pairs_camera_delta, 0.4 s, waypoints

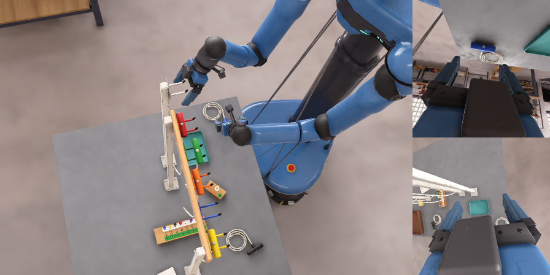R -87 -165 1641, -52 58 62, -31 -81 50, 94. L 92 -64 1872, -16 -25 95, -98 16 -12, 94. Base. Camera 1804, 6 -35 -94

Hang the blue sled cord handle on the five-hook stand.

R: position x=+0 y=+0 z=+0 | L: position x=-11 y=-5 z=+65 rotation rx=-0.7 ry=-0.5 rz=-0.5 | base forward=+0 left=+0 turn_left=+0.0
